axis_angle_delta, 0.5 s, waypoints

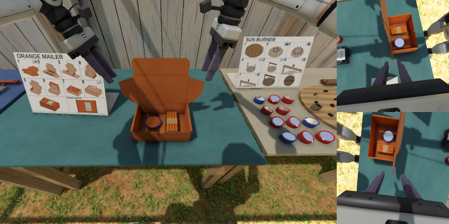R 595 -155 250, -2 14 -99, 100 0 -1, 61. L 592 234 231, -1 -37 -93, -100 0 1, 32. Base. Head 0 48. Camera 149 0 511, 67 0 -74, 0 -100 0

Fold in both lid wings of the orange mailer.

right position: 0.0 0.6 -4.6; gripper: 3.0
left position: 0.0 -2.7 -6.5; rotation: 0.06 0.12 -0.99 0.5
base: 0.0 0.0 0.0
head: -0.1 -0.1
